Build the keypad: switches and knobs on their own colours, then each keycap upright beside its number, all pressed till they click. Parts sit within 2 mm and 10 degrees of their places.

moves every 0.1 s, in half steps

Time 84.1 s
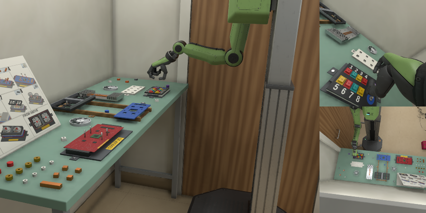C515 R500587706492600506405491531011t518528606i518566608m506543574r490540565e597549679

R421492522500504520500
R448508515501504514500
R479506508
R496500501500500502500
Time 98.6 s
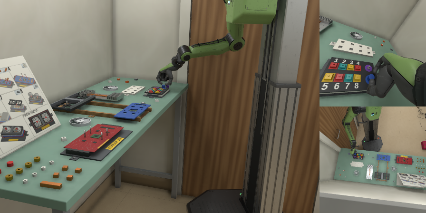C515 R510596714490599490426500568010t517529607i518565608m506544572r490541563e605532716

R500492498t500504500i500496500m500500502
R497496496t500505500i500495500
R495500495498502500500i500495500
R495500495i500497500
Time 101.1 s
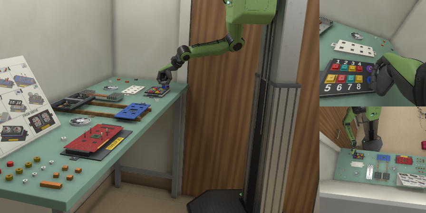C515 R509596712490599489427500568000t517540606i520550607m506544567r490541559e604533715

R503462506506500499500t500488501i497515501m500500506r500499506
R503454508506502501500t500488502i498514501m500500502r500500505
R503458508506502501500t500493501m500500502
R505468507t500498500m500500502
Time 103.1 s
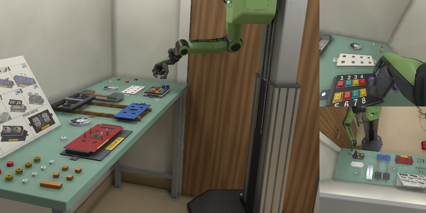C515 R503587711480597485432497574012t517528607i518567608m506543574r490541566e603534714

B500500474
hold
R498500498
hold
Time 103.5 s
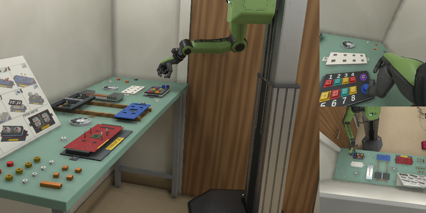C515 R508587716479597486436497577012t517528607i518567608m506543574r490541566e608534715

hold
hold
hold
R506508513502504498500
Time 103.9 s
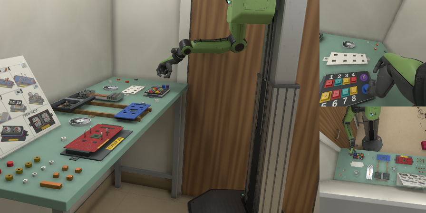C515 R508587716479597486436497577012t517528607i518567608m506543574r490541566e608534715

R514518530501508496500
R524530553503516491500
R533538569504520489500
R536538575504522489500
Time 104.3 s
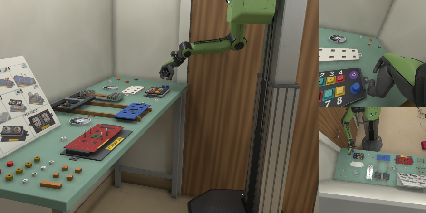C515 R513593726483598490444499583012t517528607i518567608m506543574r490541566e608531718

R535534573504522491500
R529526558503518493500
R519516539503512495500
R510506521502506498500
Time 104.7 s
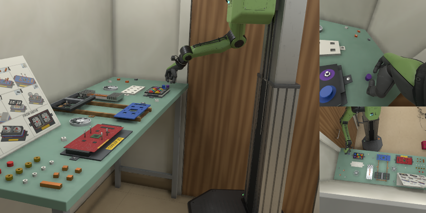C515 R519599738487599493455500589012t517528607i518567608m506543574r490541566e608529722

hold
hold
hold
hold
R489502498502494500500
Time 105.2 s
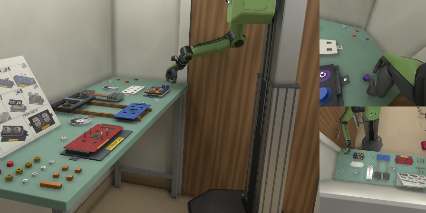C515 R520599740487599494457500590012t517528607i518567608m506543574r490541566e608528722

R481508495502488498500
R483520495500490500500
R491526497498494500500
R496518499498496500500
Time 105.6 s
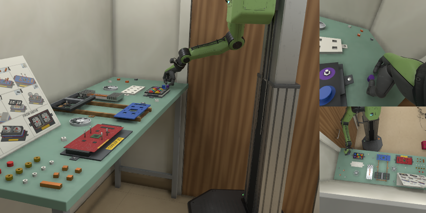C515 R517602739488599494451500587012t517528607i518567608m506543574r490541566e605531719

hold
hold
Rt500505500i500496500
Ri500495500
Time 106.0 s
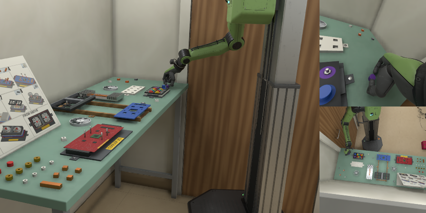C515 R516604739488599493450500586011t517529607i518566608m506543574r490541566e605531719

Ri500495500
Ri500495500
Rt500498499i500499499
Rt501501498i501497498m500500499r500500499
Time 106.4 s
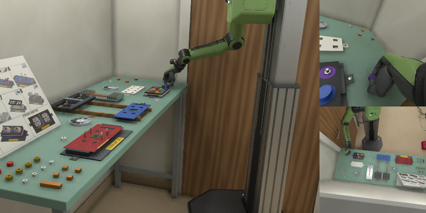C515 R516604739488599493450500586007t517531607i518561608m507543574r490541566e605531719

Rt501504497i501496497m500500497r500500497
hold
Rt500505498i501494498m500500497r500500497
Rt500505498m500500497r500500497
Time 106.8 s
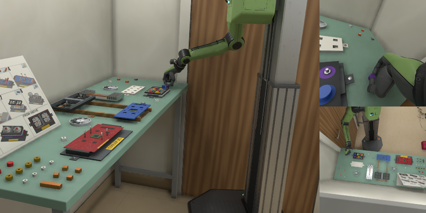C515 R516604739488599493450500586005t518532606i518561608m507544570r490541562e605531719

Rm500500497
R500496500500500500500t500505498i501493497m500500497r500501497
R500488500502500500500
R498466502504500499500m500500497r500501497
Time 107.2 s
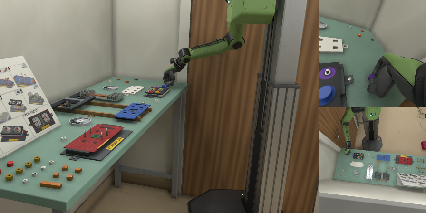C515 R516602739488599494450499587005t518532606i518561608m507544567r490542559e605531719

R498446502506502501500
R500436500507502503500m500500497r500501498
R500436498509500503500
R501444496506500501500
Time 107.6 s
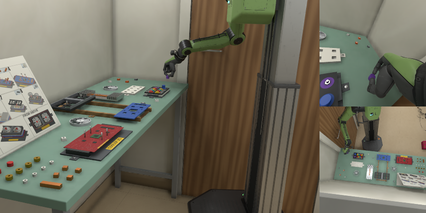C515 R516588739487599500450494587005t518532606i518561608m507544564r490543556e607525726

R501458494506500501500m500501499
R501476496
hold
hold
hold
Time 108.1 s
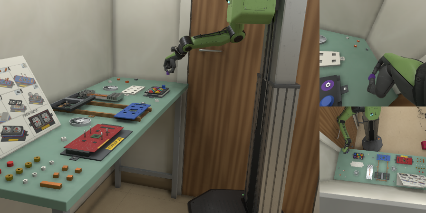C515 R516584739487599502450492586005t518532606i518561608m507545563r490543556e608522729

R487500484498496500500
R474500466496490501500
R460504444494484499500
R448512426494480499500
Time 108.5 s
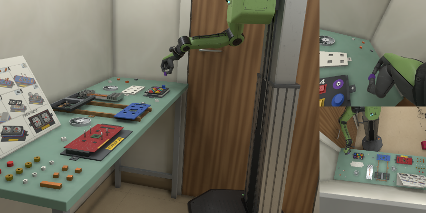C515 R511584732486599498445494583005t518532606i518561608m507545563r490543556e605528723

R443524423491478497500
R446532428492478499500
R465536449494484499500
R483534475496492499500
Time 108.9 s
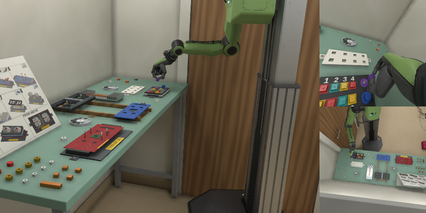C515 R500590717489599491433499574005t518532606i518561608m507545563r490543556e597539709

R494522491498496500500
hold
hold
R502500498
hold
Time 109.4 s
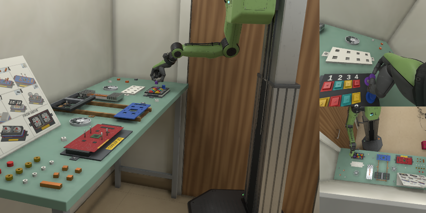C515 R500593716489599490431500573005t518532606i518561608m507545563r490543556e597540707

hold
R500506500500498500500
R500512500
R500510498500498500500
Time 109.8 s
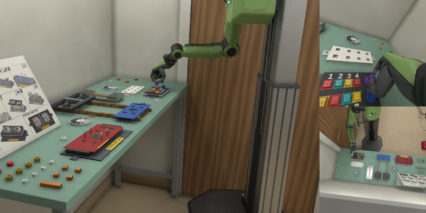C515 R500595716489599490431500572005t518532606i518561608m507545563r490543556e597540707

R500506498
R500504500
R500504500
R500504500500498500500
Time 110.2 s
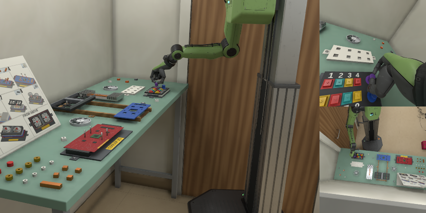C515 R500596716489599489430500572005t518532606i518561608m507545563r490543556e597540706

R500504500
R500504500
R500504500
hold
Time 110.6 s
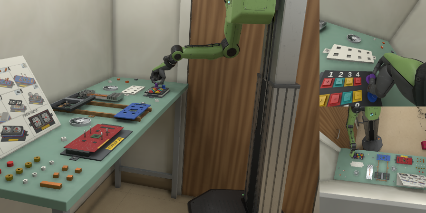C515 R500597716489599489430500571005t518532606i518561608m507545563r490543556e597540706

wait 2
R500500500
R500502500
R500504500
R500506500500498500500
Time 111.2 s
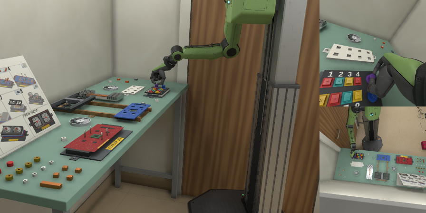C515 R500598716489599489430500571005t518532606i518561608m507545563r490543556e597540706

hold
Rt500504498i501495497
Rt500501500i500498499
Rt500499500i500501500
Rt500497500i500502500
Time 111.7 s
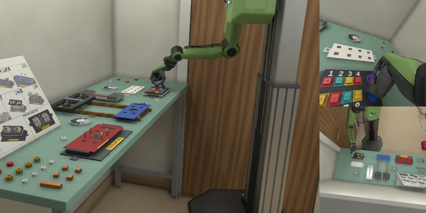C515 R500598716489599489429500571007t518531606i518562608m507545563r490543556e597540706

Rt500496500i500503500
Rt500498500
Ri500502500m500499502r500499502
R500492500502500500500m500499506r500499505
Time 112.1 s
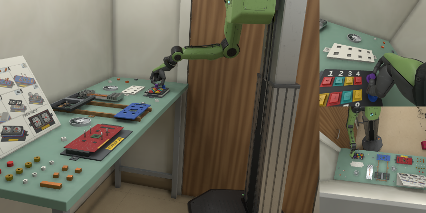C515 R500598716489599490429500571010t518529606i518565608m507544564r490542558e597540706

R500486500m500498507r500499505
R500488500m500500506r500499505
R500494498t500504500i500495500m500501506r500499505
R495496497t500505500
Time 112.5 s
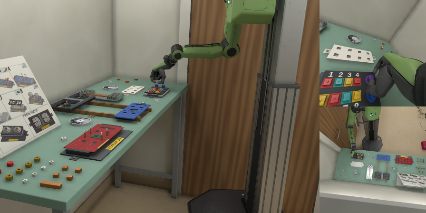C515 R500596716490599490429500571007t518531606i518562608m507544573r490541565e597540706

R493498495498502500500i500495500
hold
hold
Rt500501500i501495500
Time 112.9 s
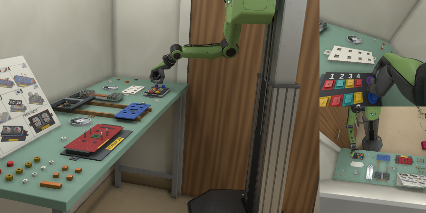C515 R499595715489599490430500571002t518534606i518559608m507544574r490541566e596540706

Rt500497500i501495500
Ri501495500
Rt500499500i500499499
Rt500504499i500498498m500500499r500500499
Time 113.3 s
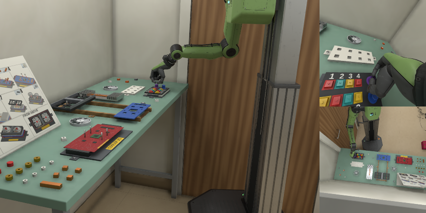C515 R499595715489599490430500571002t518532606i519554608m507544574r490541566e596540706

Rt500503500i500497500m499500500r500500501
Rt500505500
Rt500504501m500500501
Rt500504500
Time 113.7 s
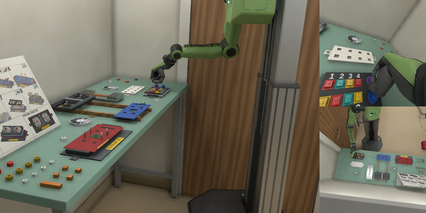C515 R499596715489599490430500571000t518537606i519552608m506544574r490541566e596540706

R500502500t500504500
R500508500t500505500
R500516498498500502500t500502499i500499499
R498524498497500505500t500502498i501497498m500500499r500500498
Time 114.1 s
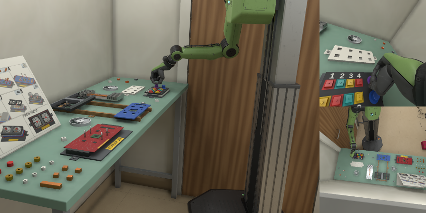C515 R499597715488599489430499571000t518540606i519552608m506544574r490541566e596541705

R500532500496500503500t500502498i501496497m500500497r500500497
R502536500496500501500t501505498i501494497
R504536501m500500497r500500497
R505532505m500500497r500500497
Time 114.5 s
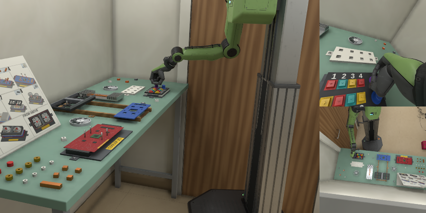C515 R498598714485598487429498571000t517540603i520551605m507544571r490541562e596541705

R507512507501502492500m500500497
R508490509504502491500r500500498
R505482507505502493500t501501500i500499500m500499500r501500500
R502476502504500497500t501493502i499509501m500499503r500500503
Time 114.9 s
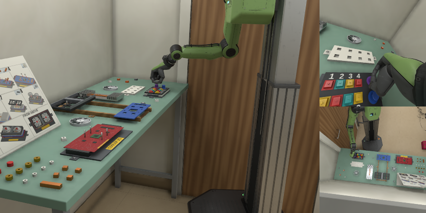C515 R499596716489599489430500571000t517540605i519551607m507544569r490541560e596541706

R503464504504500499500t500488501i498515501m500500505r500500505
R505456507506502499500t500489501i498514501m499500505
R503458508504502499500m499500502
R503466508504502499500m500500501r500500501
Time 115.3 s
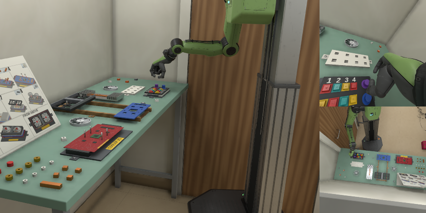C515 R500587717490599493431498572011t518528606i517567608m506543574r490541565e597539709

R503480504
hold
hold
hold
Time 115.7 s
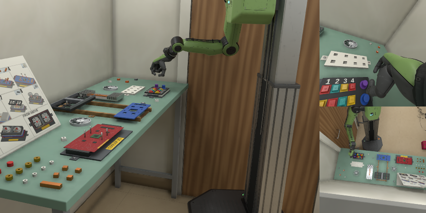C515 R500585717490599494431497572012t518528606i517567608m506543574r490541566e597538710

R498520498498498500500t500505500i501495500
R495540495498494498500
R494544491498494498500i501495500
R494538491498496498500i500495500
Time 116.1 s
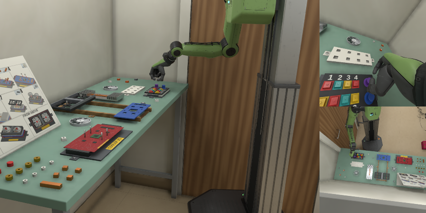C515 R499592716491599492429499570005t518532606i518562608m506543574r490541566e596540707

R497526494498496498500
R499514496t500501500i500498500
Rt500499500
Rt500501499i501497499m500500499r500500499
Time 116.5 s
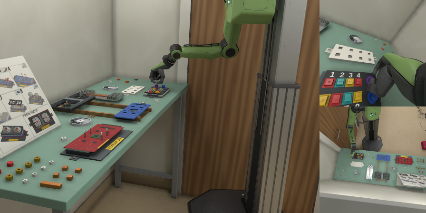C515 R499596715492599491428500569003t518533606i518559608m506543574r490541566e595541705

Rt500504500i501496500m500501500r500499500
Ri500495500
Rt500504500i500496500m500500501r500500501
Ri500496500
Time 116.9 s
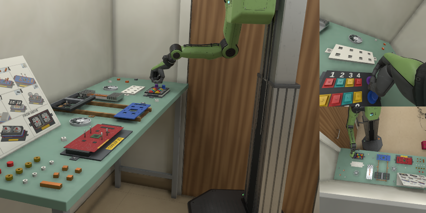C515 R499595715492599491428500569000t518538606i519553608m507544574r490540566e595541705

Rt500502500
Rt500503500
Rt500504500
R500502500t500504500
R500508500t500502498i501497498m500500499r500500499
R500518500498500502500i501496498m500500497r500500497
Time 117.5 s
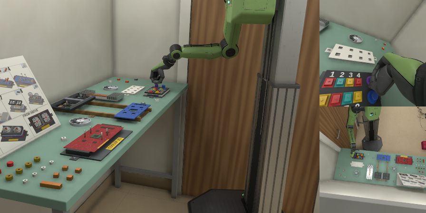C515 R499596715492599491428500569000t518541607i519552608m507543574r490540566e595541705

R500528500496500503500
R502534500496500503500t500503499i500496499m500500497r500500497
R504540501496500501500t501505499i501495498m500500497r500500497
R507542503t501506499i501494498m500500497r500500497
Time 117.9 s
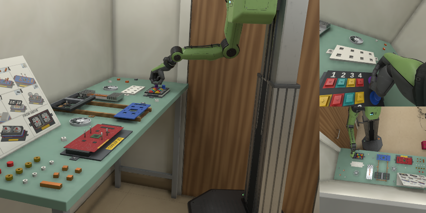C515 R498598715487599490427498568000t517540604i520551606m507544570r490540562e595541705

R505538503m500500497r500500497
R492506503500500498500m500500497r500501497
Rm500500497r500501497
R495508505m500500497
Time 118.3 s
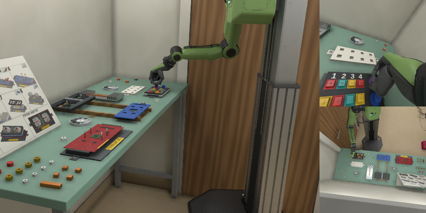C515 R497597715487599490427498568000t517540605i520551607m507544567r490541559e595541705

Rm500500497r500501498
Rm500501498
Rr500501499
Rt501504499i501496498
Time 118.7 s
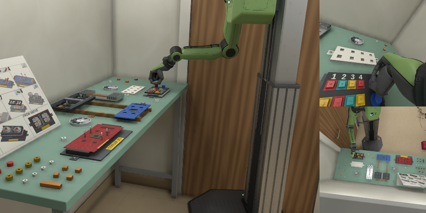C515 R497597715487599490427498568000t517541605i520551607m507544563r490542556e595541705

Rt501498501i500503500m500499504r500499503
Rt500490502i498512501m500500507r500499505
R503508504t500487502i497515501m499501508r500499505
Rt500486503m499500506r500499506
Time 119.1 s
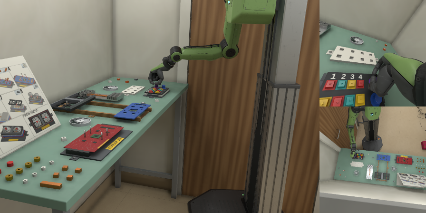C515 R497598715487599490427498568000t518538604i519558608m507544569r490541560e595541705

Rt499487504m500500502r500499505
Rt500490504m500500502
Rt499492503m500500502
R503492504500500500500t500498502
